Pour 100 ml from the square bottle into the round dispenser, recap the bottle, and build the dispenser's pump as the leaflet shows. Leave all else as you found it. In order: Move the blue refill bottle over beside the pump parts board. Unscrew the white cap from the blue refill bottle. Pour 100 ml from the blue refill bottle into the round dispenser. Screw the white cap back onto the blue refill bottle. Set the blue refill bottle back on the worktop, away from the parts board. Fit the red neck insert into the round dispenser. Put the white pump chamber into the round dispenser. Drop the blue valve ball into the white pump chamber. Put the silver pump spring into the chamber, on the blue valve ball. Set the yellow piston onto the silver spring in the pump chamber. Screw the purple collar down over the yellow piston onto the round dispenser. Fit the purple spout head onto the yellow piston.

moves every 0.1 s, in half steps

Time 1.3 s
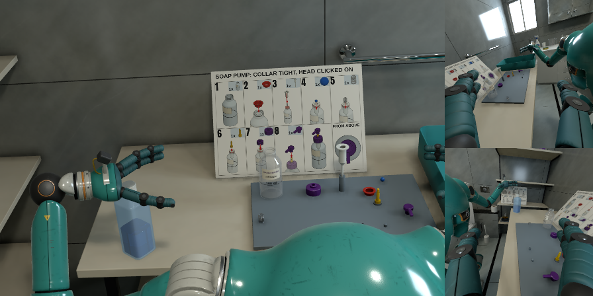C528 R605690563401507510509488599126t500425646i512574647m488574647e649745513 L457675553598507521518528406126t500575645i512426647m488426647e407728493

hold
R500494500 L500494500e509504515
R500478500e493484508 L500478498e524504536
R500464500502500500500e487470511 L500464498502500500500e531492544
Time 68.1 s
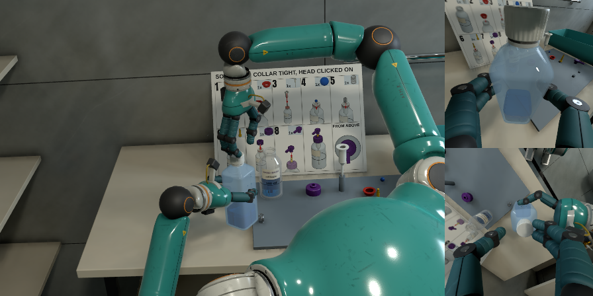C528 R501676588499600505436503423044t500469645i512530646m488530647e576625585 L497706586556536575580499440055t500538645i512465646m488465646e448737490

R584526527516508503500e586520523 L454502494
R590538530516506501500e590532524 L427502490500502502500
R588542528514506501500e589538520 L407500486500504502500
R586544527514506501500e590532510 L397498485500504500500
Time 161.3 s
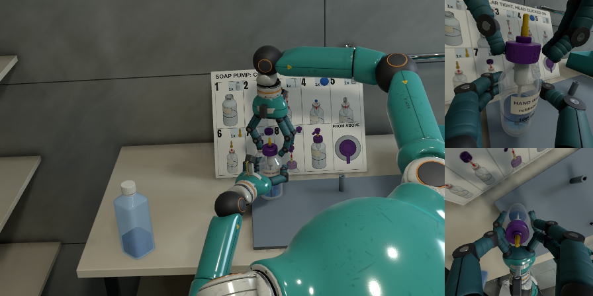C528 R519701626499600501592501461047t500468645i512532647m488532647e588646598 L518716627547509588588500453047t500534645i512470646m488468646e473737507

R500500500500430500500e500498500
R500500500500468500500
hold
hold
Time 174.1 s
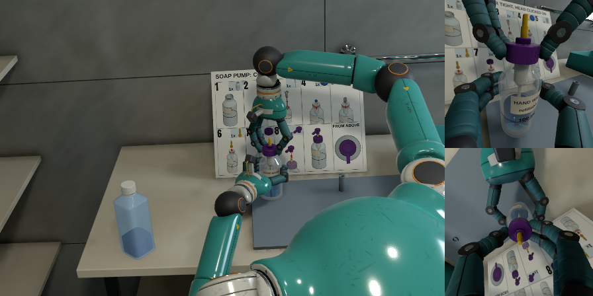C528 R518701626499600500421499561029t500477644i512524646m488523646e588652600 L518716626547509588588500453047t500533645i512470646m488468646e473737507

hold
R500500500500516500500
R500500500500530500500
R500498500500536500500
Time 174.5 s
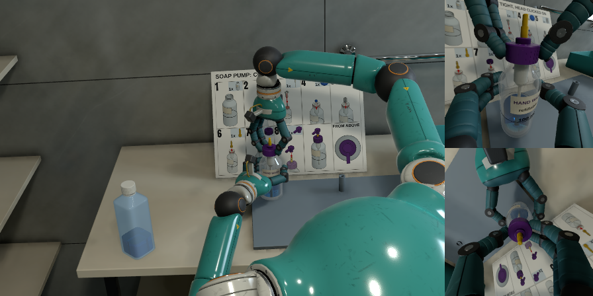C528 R518701626499600500428499570029t500477644i512524646m488523646e589652600 L518717626547509588588500453047t500533645i512470646m488468646e473737507

R500498500498538500500
R500500500498536500500
R500500500500536500500
R500500500500536500500
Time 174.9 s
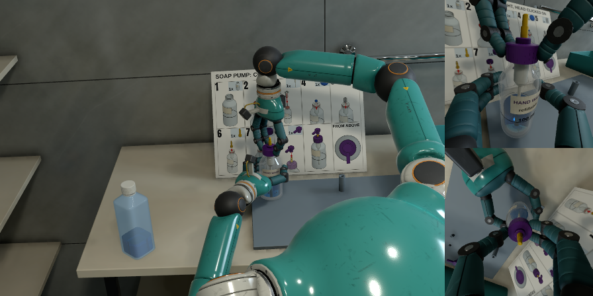C528 R518701626499600500450499587029t500477644i512524646m488523646e588652600 L518717627547509588588500453047t500533645i512470647m488468646e473737507

R500500500500536500500
R500500500500538500500
R500500500500538500500e498490498
R500500500500536500500
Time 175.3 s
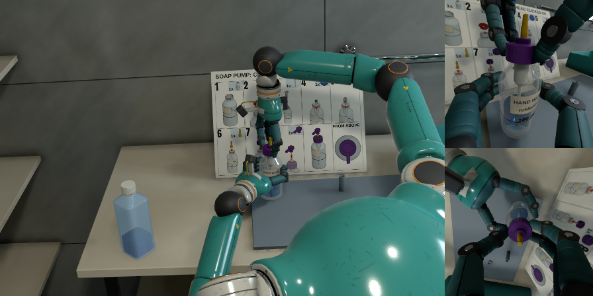C528 R518701626499600500477499597029t500477644i512524646m488523646e588651600 L518716627547509588588500453047t500533645i512470647m488468646e473736507

R500500500500536500500
R500500500500536500500
R500500502500536500500
R500500502500536500500
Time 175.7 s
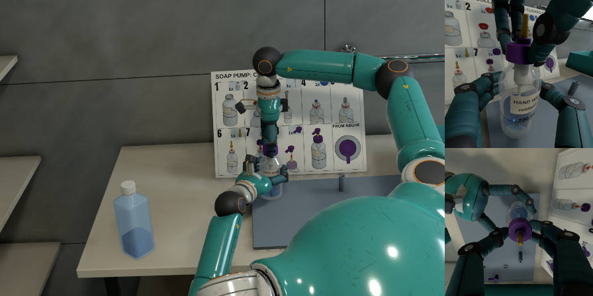C528 R518701626499600500504500600029t500477644i512524646m488523646e588651600 L518717627547509588588500453047t500533645i512470647m488468646e473736507

R500500502500536500500
R502500500500536500500
R502500500500538500500
R502500502500538500500
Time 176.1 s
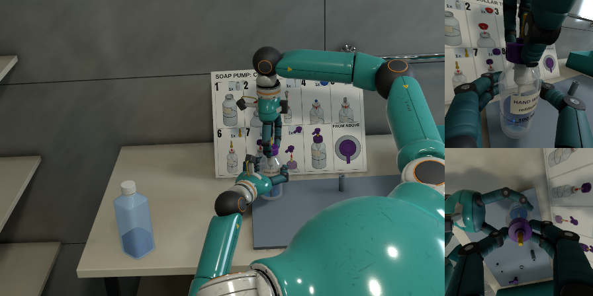C528 R518701626499600500532500595029t500477644i512524646m488523646e588650600 L518716627547509588588500453047t500533645i512470647m488468646e473736507

R500500502500536500500
R500500502500536500500
R502500502500536500500e498492498
R502500502500536500500
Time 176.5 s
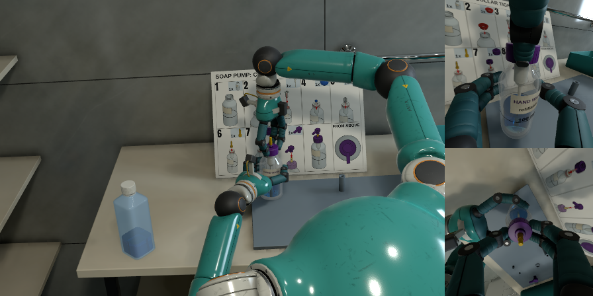C528 R518701626499600500556501583029t500477644i512524646m488523646e588650599 L518716627547509588588500453047t500533645i512470647m488468646e473736507

R502500500500536500500
R502500502500538500500
R502500502500538500500
R502500502500536498500
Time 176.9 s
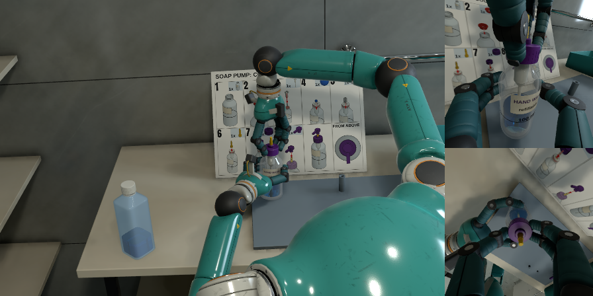C528 R518701626499600500575501566029t500477644i512524646m488523646e588649599 L518716627547509588588500453047t500533645i512470647m488468646e473736507

R502500500500536498500
R502502500500536500500
R502502502502536500500
R502500502500538498500e498490496
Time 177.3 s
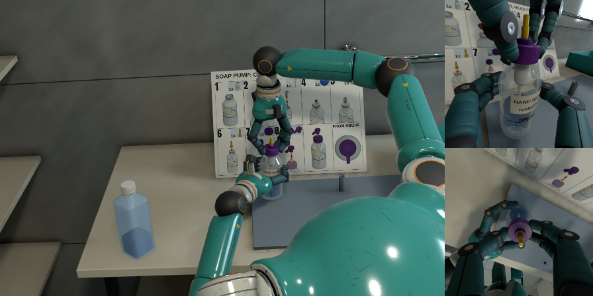C528 R518701626499600500591501541029t500477644i512524646m488523646e588649599 L518716627547509588588501452047t500533645i512470647m488468646e473736507

R502502502500538498500
R502502500500536500500
R504502500500536500500
R504502502500536498500
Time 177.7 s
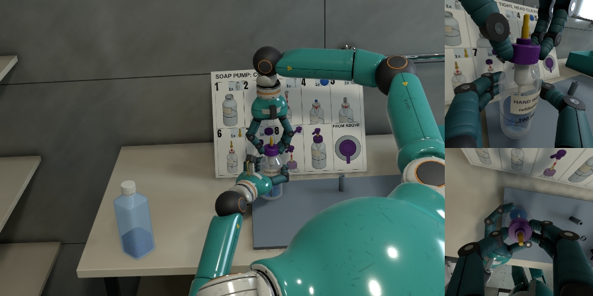C528 R518701626498600500599502513029t500477644i512524646m488523646e588647599 L519716627547509588588501452047t500534645i512470647m488468646e473737507

R502502502500536498500
R502502500500536500500
R504502500500538500500
R504502500500538498500
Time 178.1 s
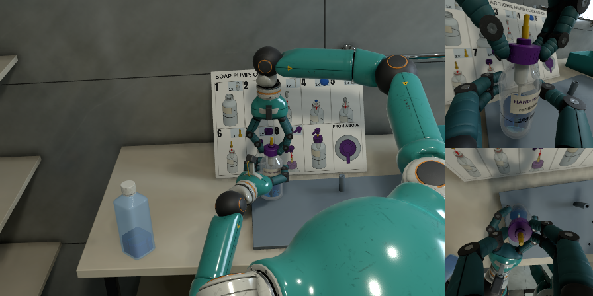C528 R518701626498600500599502486029t500477644i512524646m488523646e588647598 L519716627547509588588501452047t500534645i512470647m488468646e473737507

R502502500500534498500
R502502500500520500500
hold
hold
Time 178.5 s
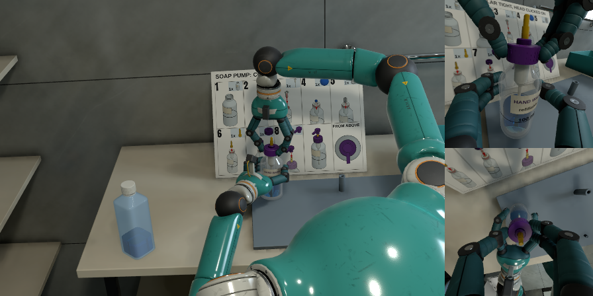C528 R518701626498600500595502470029t500477644i512524646m488523646e588647598 L519716626547509588588501452047t500533645i512470647m488468646e473737507

R502502500500500498500
hold
R504502500500502498500
R504502500498514500500
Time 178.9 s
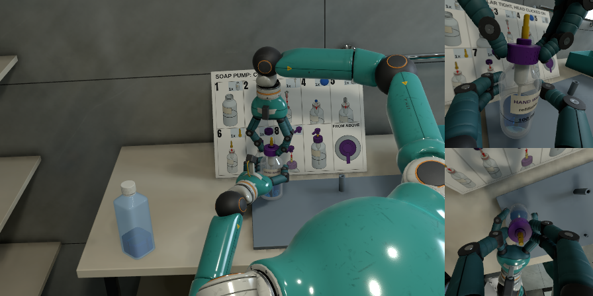C528 R518701626499600501595501469029t500477644i512524646m488523646e588647598 L519716626547509588588501452047t500534645i512470647m488468646e473737507

R504502500498528500500
R504502500500536498500e498488496
R502502500500536498500
R502502500500536500500
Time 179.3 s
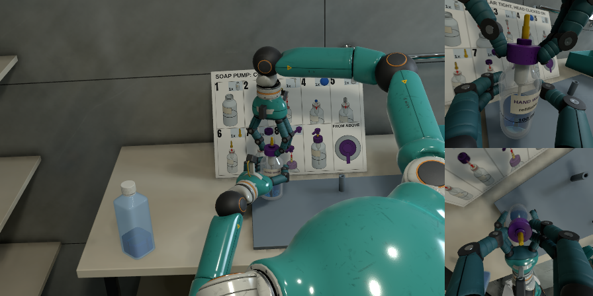C528 R518701626499600500585501447029t500477644i512524646m488523646e588645598 L519716626547509588588501452047t500534645i512470647m488468646e473736507

R504502500500536500500
R504502500500536498500
R502502498498538498500
R502502498498538500500
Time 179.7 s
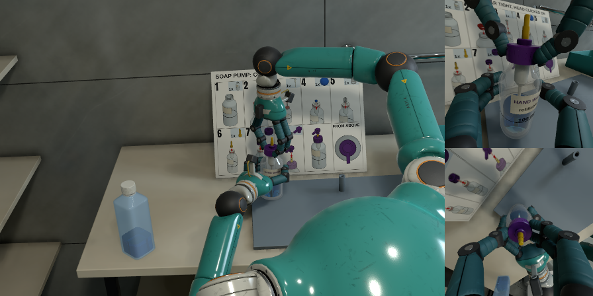C528 R518701626499600500566501425029t500477644i512524646m488523646e588645598 L519716626547509588588501452047t500534645i512470646m488468646e473737507

R502502500500536500500
R504502500500536500500
R502502498500536498500
R502502498500536498500
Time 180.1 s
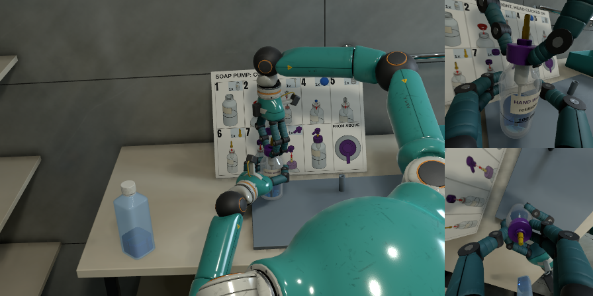C528 R519701626499600500543501410029t500477644i512524646m488523646e588644597 L519716626547509588588501452047t500534645i512470646m488468646e473737507

R502502498500536500500t500528487i500475490m500475490
R504502500500536500500
R504502500500536500500
R502502498500536498500
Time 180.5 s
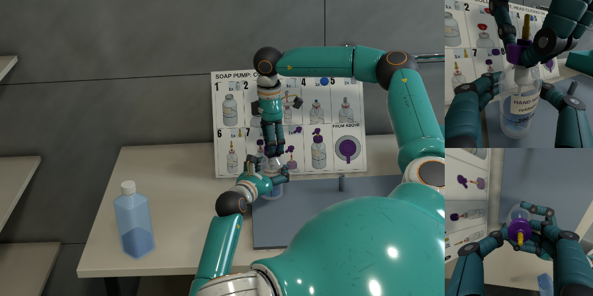C528 R519701626499600500520501402029t500477644i512524646m488523646e588644597 L519716626547509588588501452047t500534645i512470646m488468646e473737507

R502502498498536498500
R502502498498536500500e498490496
R502502498500538500500
R502502498500538500500
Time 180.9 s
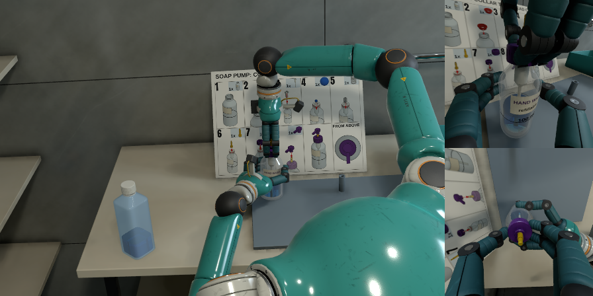C528 R519702626499600500489500401029t500477644i512523646m488523646e588642597 L519716626548509588588501452047t500534645i512470646m488468646e473737507

R502502498500536498500
R502502500500536498500
R502502498500536500500
R502502498500528500500
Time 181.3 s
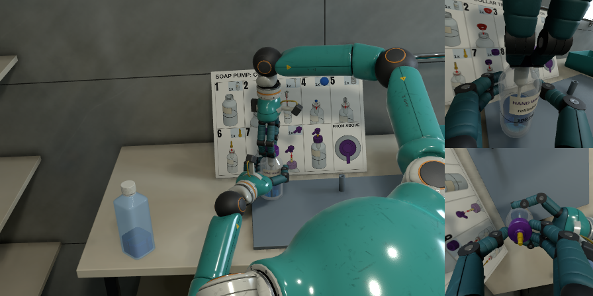C528 R518702626499600500463500407029t500477644i512523646m488523646e588642596 L519716626548509587588501452047t500533645i512471646m488468646e473736507

R500500500500486500500 L500500500500500500500
hold
hold
hold
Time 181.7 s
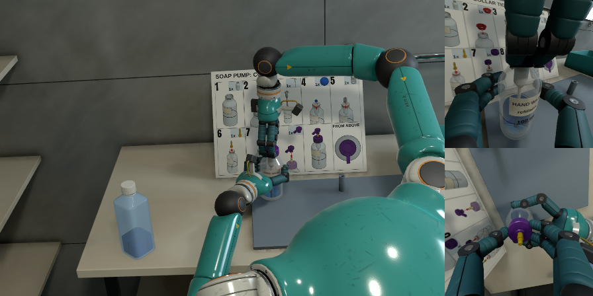C528 R518702626499600500469500405029t500477644i512524646m488523646e588642597 L519716626548509587587501451046t500533645i512471646m488469646e473736507

hold
R500500500500524498500
R500500500500544498500
R500500500500534500500
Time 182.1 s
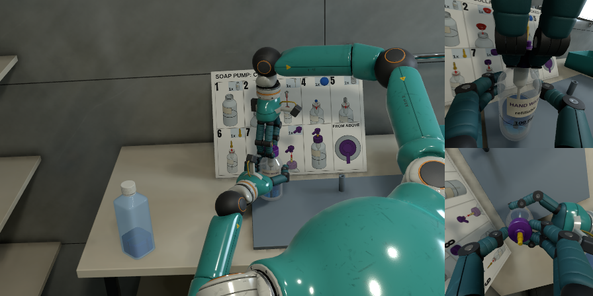C528 R518702626499600500454500411029t500477644i512524646m488523646e587642596 L519716626548509587587501451043t500531645i512472646m488469646e473736507

R502500502500516500500 Lt500480495i500520493
hold
hold
R504500504502518498500
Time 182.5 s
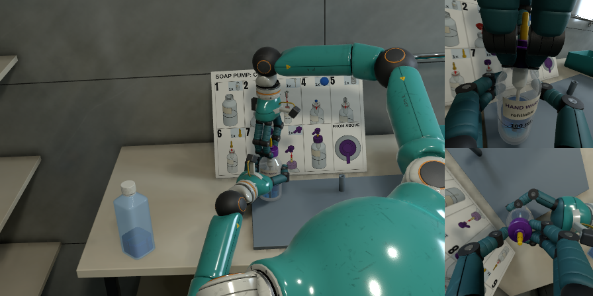C528 R518701625499600499449499414029t500477644i512524646m488523646e587642596 L519716627548509587587501451041t500529644i512473646m488470646e473736508

R504500504502534498500
R504502504502526500500
hold
R506500504502504498500
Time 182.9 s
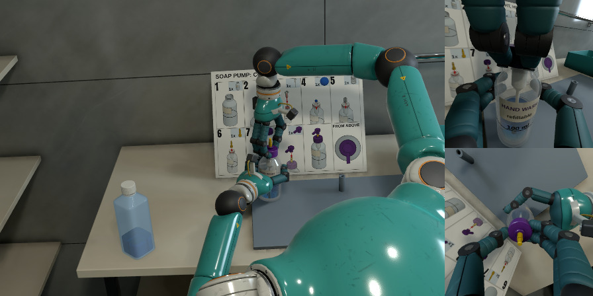C528 R518701625498600499436498423029t500477644i512524646m488523646e588642596 L519716627549509587587501451038t500527644i512474646m488472646e473736508

hold
R504502504502504498500
R504502504502512498500
R503502506502518498500
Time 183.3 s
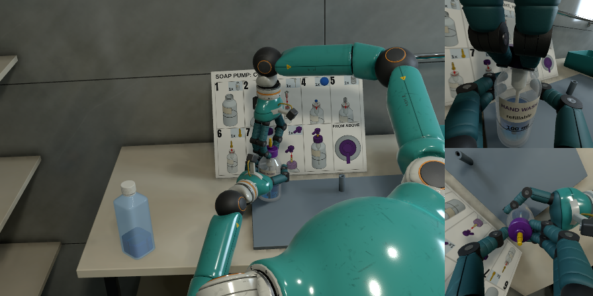C528 R518701625498600499435498424029t500477644i512524646m488523646e587641596 L519716627549509587587501451037t500527644i512474646m488472646e472736508

hold
R505502506502506498500 Lt500486496m500514495
hold
hold
